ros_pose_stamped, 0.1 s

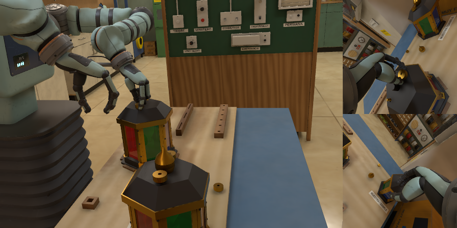R 432 -297 289, 0 0 -100, 99 16 0, 28, tips 13 19 104, 18 59 105, 3 59 105. L 425 -34 200, 0 0 -100, -94 34 0, 3, tips -2 -28 105, 25 -51 106, 5 -37 59. Base. Camera 720 -859 491, -23 91 -35, 97 21 -8
right_pose: {position: {x: 0.4318, y: -0.2973, z: 0.2885}, orientation: {x: -0.649, y: -0.761, z: 0.000, w: 0.002}}
right_gripper: {position: 0.0275}
right_thumb: {thumb_x: 0.0128, thumb_y: 0.0193, thumb_z: 0.1044}
right_index: {index_x: 0.0176, index_y: 0.0594, index_z: 0.1049}
right_middle: {middle_x: 0.0032, middle_y: 0.0594, middle_z: 0.1049}
left_pose: {position: {x: 0.4246, y: -0.0342, z: 0.2000}, orientation: {x: 0.574, y: -0.819, z: -0.001, w: 0.001}}
left_gripper: {position: 0.0031}
left_thumb: {thumb_x: -0.0018, thumb_y: -0.0282, thumb_z: 0.1047}
left_index: {index_x: 0.0255, index_y: -0.0510, index_z: 0.1057}
left_middle: {middle_x: 0.0051, middle_y: -0.0367, middle_z: 0.0595}
base: {forward: 0.0000, left: 0.0000, turn_left: 0.000}

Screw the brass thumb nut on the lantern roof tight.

right_pose: {position: {x: 0.4318, y: -0.2971, z: 0.2886}, orientation: {x: -0.649, y: -0.761, z: 0.000, w: 0.002}}
right_gripper: {position: 0.0274}
right_thumb: {thumb_x: 0.0128, thumb_y: 0.0194, thumb_z: 0.1044}
right_index: {index_x: 0.0184, index_y: 0.0595, index_z: 0.1049}
right_middle: {middle_x: 0.0032, middle_y: 0.0597, middle_z: 0.1050}
left_pose: {position: {x: 0.4249, y: -0.0341, z: 0.1998}, orientation: {x: 0.574, y: -0.819, z: -0.001, w: 0.001}}
left_gripper: {position: 0.0080}
left_thumb: {thumb_x: -0.0008, thumb_y: -0.0240, thumb_z: 0.1047}
left_index: {index_x: 0.0245, index_y: -0.0556, index_z: 0.1057}
left_middle: {middle_x: 0.0051, middle_y: -0.0367, middle_z: 0.0596}
base: {forward: -0.0001, left: 0.0000, turn_left: 0.000}
